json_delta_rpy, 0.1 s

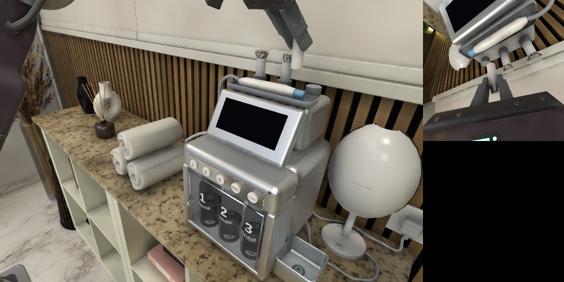R 688 -121 453, 66 -25 -71, 35 94 0, 22. Camera 202 -343 504, 65 59 -47, 68 -73 2

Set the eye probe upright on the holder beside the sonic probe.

{"arm": {"position": {"x": 7.5, "y": -7.4, "z": -6.7}, "rotation": {"roll": -0.3, "pitch": -0.3, "yaw": 0.5}, "grip": 0.00}}
